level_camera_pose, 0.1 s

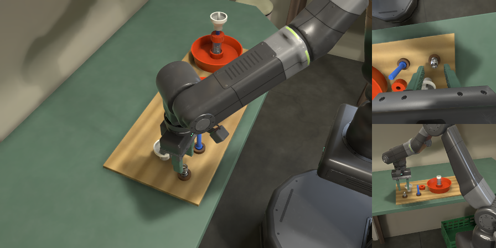R -18 646 462, 0 100 0, -46 0 -89, 42. Camera 721, -1 75 66, 100 2 0
R495662366500600500454500411042

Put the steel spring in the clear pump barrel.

R496663365
